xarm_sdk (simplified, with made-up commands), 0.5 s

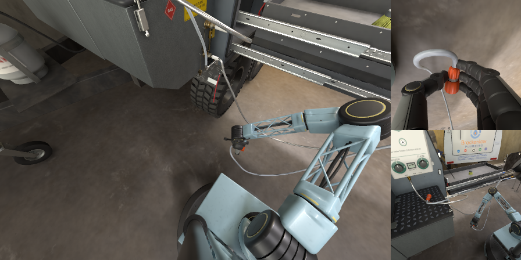R 525 221 275, 28 -18 -94, 93 31 21, 18, tips 0 -27 174, 30 7 177, 0 14 178, -30 17 178. Base. Camera -6 244 1213, 41 31 -86, 61 -80 0
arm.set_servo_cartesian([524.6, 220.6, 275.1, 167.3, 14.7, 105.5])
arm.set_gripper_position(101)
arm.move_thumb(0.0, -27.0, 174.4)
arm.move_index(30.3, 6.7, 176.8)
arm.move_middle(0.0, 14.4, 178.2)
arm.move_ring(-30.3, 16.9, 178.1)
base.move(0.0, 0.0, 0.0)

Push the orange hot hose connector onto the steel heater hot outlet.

arm.set_servo_cartesian([522.2, 215.9, 277.5, 168.0, 14.9, 105.5])
arm.set_gripper_position(20)
arm.move_thumb(0.0, 6.9, 158.5)
arm.move_index(30.3, -10.1, 168.7)
arm.move_middle(0.0, -7.5, 169.1)
arm.move_ring(-30.3, -3.9, 169.8)
